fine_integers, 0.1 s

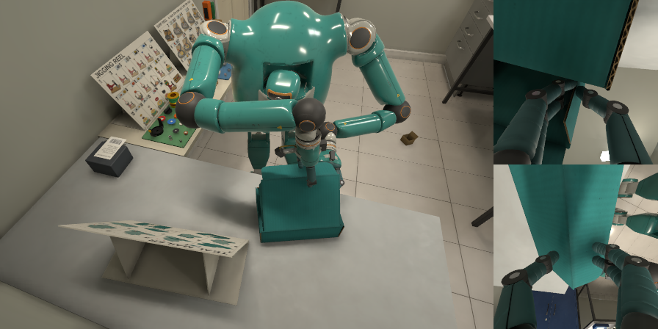R 444 23 986, -8 14 -99, -100 -4 7, 50, tips 0 -34 146, 12 33 147, -12 33 147. L 450 105 884, 96 -16 -22, 12 98 -19, 0, tips 0 7 145, 12 -7 147, -12 -7 146. Base. Camera 894 -148 1580, -64 -1 -77, 4 100 -4
44387,2250,98556,-22216,21366,2384,4993,0,-3427,14558,1151,3258,14680,-1152,3294,14654,45015,10536,88384,-278,17944,-2517,0,0,739,14464,1152,-677,14707,-1151,-677,14568,0,0,0

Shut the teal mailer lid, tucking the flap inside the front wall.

44386,2235,98496,-22198,21365,2386,5015,0,-3451,14519,1151,3203,14668,-1152,3246,14663,45178,10586,87977,-264,18073,-2454,52,0,-994,13621,1152,1311,13611,-1152,810,13850,1,21,-1
